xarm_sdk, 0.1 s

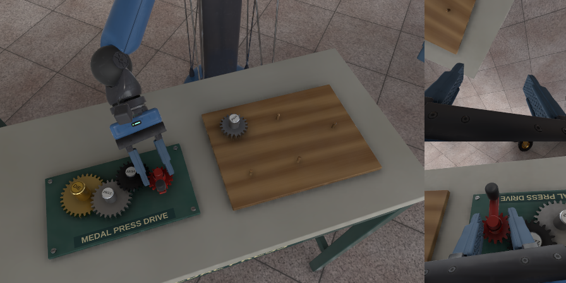R 599 -398 59, 77 10 -63, 12 -99 -1, 40. L 606 179 216, 14 -1 -99, -25 97 -5, 94. Camera 908 -384 637, -50 17 -85, 33 94 -1
right.set_servo_cartesian([599.5, -398.4, 59.4, -179.5, -51.0, 6.6])
right.set_gripper_position(365)
left.set_servo_cartesian([605.7, 179.0, 216.3, -177.3, 7.7, -164.9])
left.set_gripper_position(850)

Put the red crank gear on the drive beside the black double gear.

right.set_servo_cartesian([596.2, -397.9, 75.6, -179.6, -51.0, 6.7])
left.set_servo_cartesian([605.6, 179.3, 216.4, -177.3, 7.7, -164.9])
